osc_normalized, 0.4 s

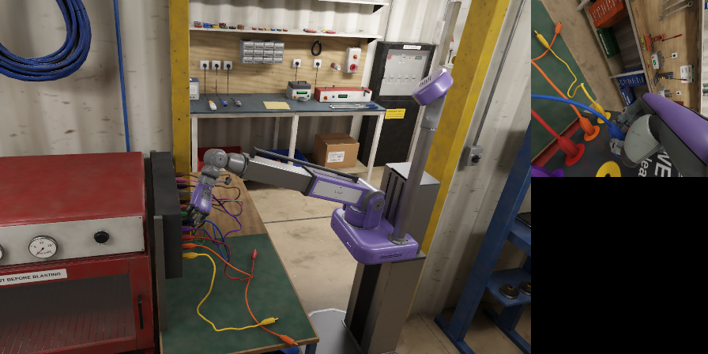R 838 186 391, 51 -18 -84, 1 98 -21, 14, tips 12 32 121, 25 60 122, 6 62 123, -8 29 64, -17 31 56. Base. Camera 967 1343 1157, -28 -85 -45, -96 28 8

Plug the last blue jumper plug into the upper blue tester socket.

[0.048, -0.006, -0.003, 0.000, 0.000, 0.000, 0.99, 0.004, 0.007, 0.000, 0.000, 0.000, 0.000, 0.000, 0.000, 0.000, 0.000, 0.000, 0.000, 0.000, 0.000, 0.000, 0.000, 0.000, 0.000]
